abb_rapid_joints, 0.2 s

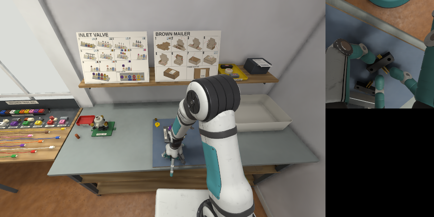R joints -20 32 132 1 16 -46, 407 129 25, 0 0 -100, 42 91 0, 36, tips 0 -26 133, 113 -37 129, 15 21 133, -16 21 133, -109 -35 133. Torso joints 758. Base. Camera 23 190 857, 71 1 -71, 2 -100 0
MoveAbsJ [-20.0,31.7,132.1,1.1,16.1,-46.3], vmax, fine, tool0;
g_MoveTo 36.1;
Set_thumb [0.0,-25.8,132.8];
Set_index [112.9,-36.9,129.1];
Set_middle [15.5,21.1,132.7];
Set_ring [-15.6,21.0,132.8];
Set_little [-108.8,-35.2,132.9];
Set_torso [757.8];
Set_base [0.0,0.0,0.0];

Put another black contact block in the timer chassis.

MoveAbsJ [-20.0,33.3,131.9,1.2,14.7,-46.4], vmax, fine, tool0;
Set_thumb [0.0,-25.9,133.1];
Set_index [112.9,-36.7,129.9];
Set_middle [15.4,21.6,133.0];
Set_ring [-14.8,21.4,132.2];
Set_little [-112.5,-36.3,129.1];
Set_base [-0.1,0.0,0.0];
